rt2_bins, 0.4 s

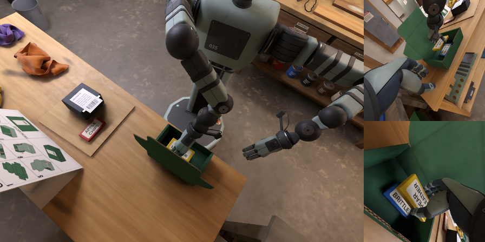R 499 -2 82, -5 -24 -97, 98 -20 0, 50, tips 13 8 105, 18 71 105, 4 71 105, -10 67 102. L 418 243 160, -1 -22 -98, -76 64 -14, 26, tips 13 -20 104, 17 -59 105, 4 -59 105, -10 -59 102. Base. Camera 740 19 805, -45 -8 -89, -37 92 11

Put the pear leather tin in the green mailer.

0 128 127 99 128 127 128 143 128 128 128 128 128 128 128 128 128 128 128 128 128 128 128 128 128 128 171 128 128 128 128 128 128 128 128 128 128 128 128 128 128 128
